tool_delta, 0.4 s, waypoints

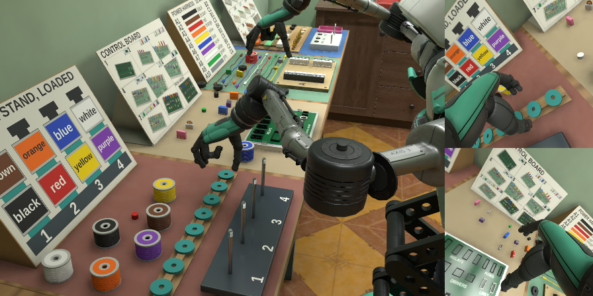R 138 409 1371, 0 100 0, -95 1 30, 96, tips 15 -12 123, 23 106 124, 6 106 125, -10 40 67, -21 39 60. L -7 555 967, -1 100 -1, 96 1 -29, 60, tips 15 -10 124, 24 -85 125, 6 -85 125, -10 -40 66, -21 -39 60. Base. Camera 1436, 0 47 88, 100 0 0

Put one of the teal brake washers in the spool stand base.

R500500500t500500500i500500500m500500500r500500500l500500500 L500500534500500500489t500495500i500506500m500506500r500499501l500500500 B500500500
